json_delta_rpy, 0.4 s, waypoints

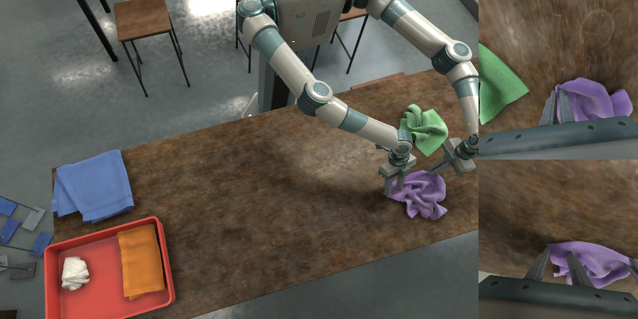R 818 138 23, 43 7 -90, -17 98 0, 46. L 786 330 20, 0 -16 -99, 100 -9 2, 7. Base. Camera 1034 -522 1238, -40 8 -91, 27 96 -4

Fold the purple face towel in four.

{"right": {"position": {"x": -0.4, "y": 0.0, "z": -6.3}}, "left": {"position": {"x": -0.7, "y": 0.8, "z": -3.3}, "rotation": {"roll": 0.1, "pitch": 0.3, "yaw": 0.0}, "grip": 0.04}}
